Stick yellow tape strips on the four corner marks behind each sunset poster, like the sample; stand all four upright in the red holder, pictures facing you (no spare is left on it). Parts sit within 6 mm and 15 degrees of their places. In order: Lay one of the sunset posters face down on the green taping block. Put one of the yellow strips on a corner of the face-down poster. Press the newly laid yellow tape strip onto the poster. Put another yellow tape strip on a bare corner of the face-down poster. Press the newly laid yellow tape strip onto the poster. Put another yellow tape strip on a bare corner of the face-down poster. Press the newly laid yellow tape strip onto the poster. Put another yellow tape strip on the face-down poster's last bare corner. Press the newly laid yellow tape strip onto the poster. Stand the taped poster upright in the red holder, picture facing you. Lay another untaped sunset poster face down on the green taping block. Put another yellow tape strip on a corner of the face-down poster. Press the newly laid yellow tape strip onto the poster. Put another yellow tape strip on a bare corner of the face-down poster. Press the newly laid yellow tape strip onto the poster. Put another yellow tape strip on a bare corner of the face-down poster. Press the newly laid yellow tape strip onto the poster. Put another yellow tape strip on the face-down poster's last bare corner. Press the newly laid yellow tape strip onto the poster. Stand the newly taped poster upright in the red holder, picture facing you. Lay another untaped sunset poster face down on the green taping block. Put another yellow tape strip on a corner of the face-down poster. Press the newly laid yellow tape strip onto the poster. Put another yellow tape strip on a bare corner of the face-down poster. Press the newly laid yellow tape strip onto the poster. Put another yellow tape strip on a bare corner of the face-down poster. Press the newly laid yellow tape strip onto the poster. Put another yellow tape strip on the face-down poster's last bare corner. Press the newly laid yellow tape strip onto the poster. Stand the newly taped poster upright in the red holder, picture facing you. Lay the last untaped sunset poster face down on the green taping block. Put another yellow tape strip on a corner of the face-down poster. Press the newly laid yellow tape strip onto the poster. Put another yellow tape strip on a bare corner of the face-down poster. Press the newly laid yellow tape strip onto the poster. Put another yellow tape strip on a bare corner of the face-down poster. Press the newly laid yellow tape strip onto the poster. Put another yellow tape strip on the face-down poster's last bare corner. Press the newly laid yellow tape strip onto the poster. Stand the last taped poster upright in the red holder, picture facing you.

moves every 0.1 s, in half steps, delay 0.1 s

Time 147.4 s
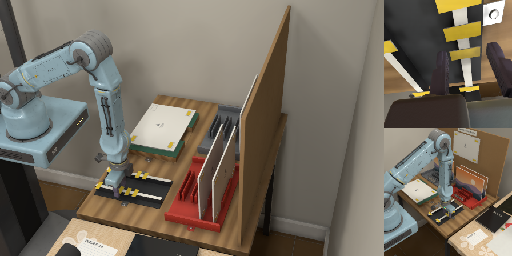C536 R424785555500600500469500405044e417653559

hold
R500500500500500500487
hold
hold
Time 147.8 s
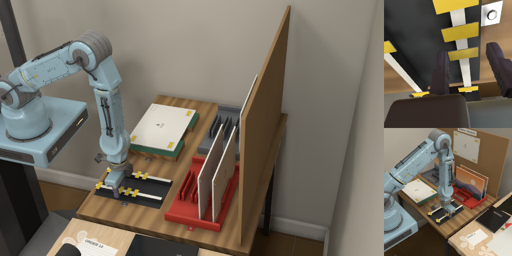C536 R424785555500600500469500405036e417653559

hold
R502496503500500500496
R500476504
R502458511
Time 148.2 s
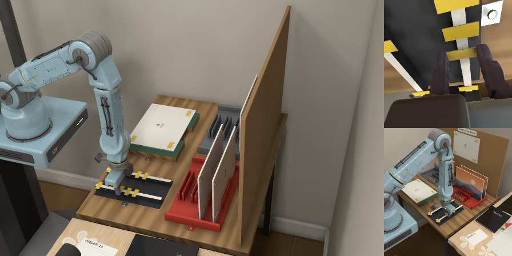C536 R424783556500600500469500405033e416651560

R507462545
R514476583
R517490603
R518498604
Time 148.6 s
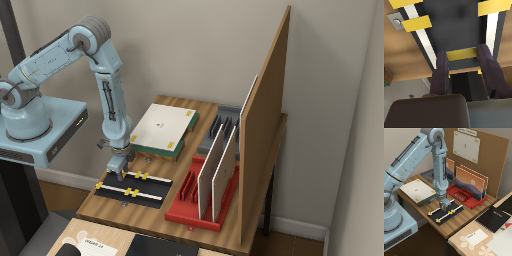C536 R427777574500600500469500405033e418645574

R518500604
R517500607
R517500607
R519500606
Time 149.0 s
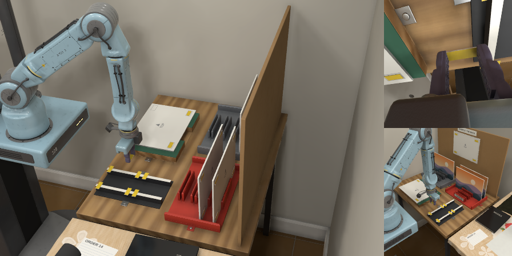C536 R431777594500600500469499405033e421645595

R519500606
R517500607
R517500607502500499500
R517500607
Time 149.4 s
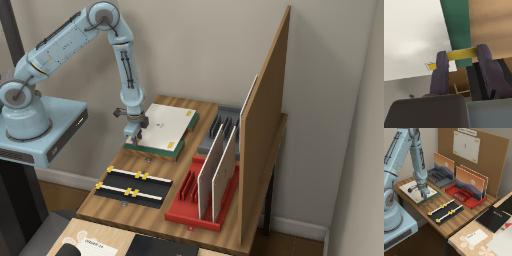C536 R435777618500600500469500405033e419646616

R518500604
R518500604
R518500604
R518498604
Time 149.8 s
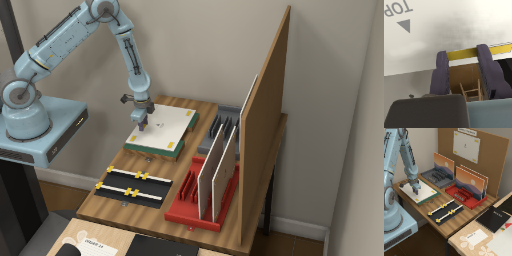C536 R439777641500600500469500405033e414649635

R516498605
R517500607
R519500606
R517500603
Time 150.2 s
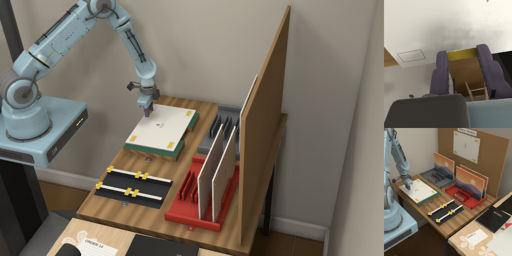C536 R443777665500600500469500405033e407654652

R513500581
R510500557
R506500532
hold
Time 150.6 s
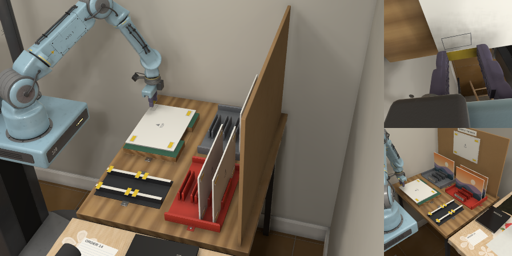C536 R445777678500600500469500405033e403658660

hold
hold
R500512500500498500500
R499524498
